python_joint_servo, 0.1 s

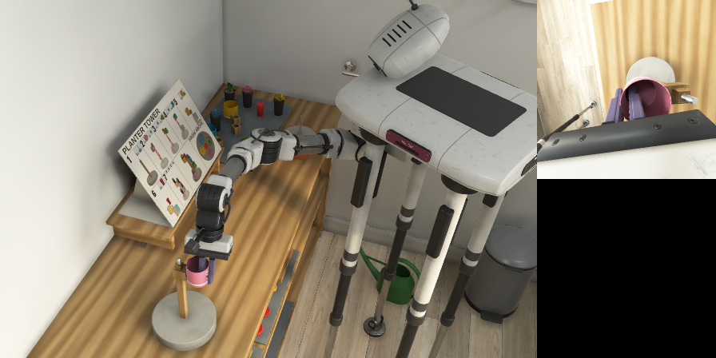R joints -62 102 -80 57 -84 86 -5, 186 701 1014, -18 26 -95, 81 58 0, 10. Torso joints 575. Base. Camera -568 1269 2164, 53 -54 -66, -69 -72 4
arm.servo_j([-1.079, 1.773, -1.402, 1.001, -1.465, 1.498, -0.079])
arm.gripper.move(0.010)
torso.move(0.575)
base.move(0.000, 0.000, 0.000)

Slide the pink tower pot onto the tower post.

arm.servo_j([-1.072, 1.757, -1.410, 1.016, -1.472, 1.484, -0.069])
arm.gripper.move(0.000)
